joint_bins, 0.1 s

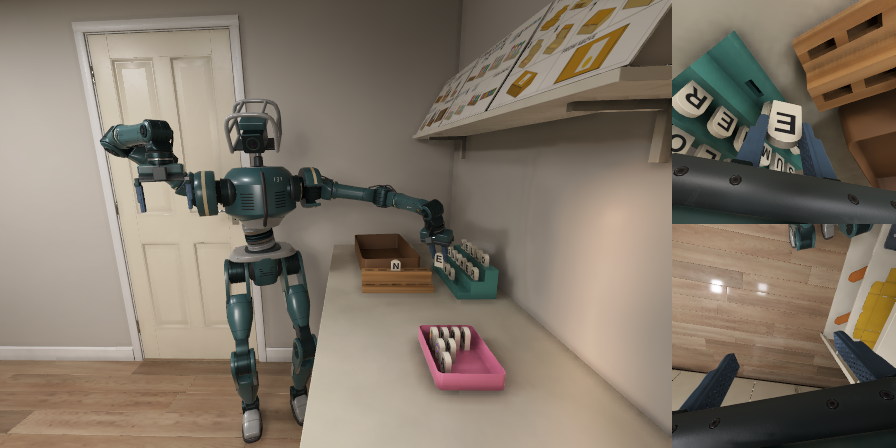R joints -14 130 33 108 -49 90 -146, 372 -303 1187, 0 0 -100, 0 100 0, 110. L joints 68 67 -68 66 -119 96 -68, 448 608 932, -16 34 -93, -91 -42 0, 35. Torso joints 410. Base. Camera 1361 -141 1315, -92 33 -21, 34 94 -2

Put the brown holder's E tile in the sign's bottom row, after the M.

128 128 128 128 128 128 128 255 127 128 127 124 127 116 103 57 128 128 128 128
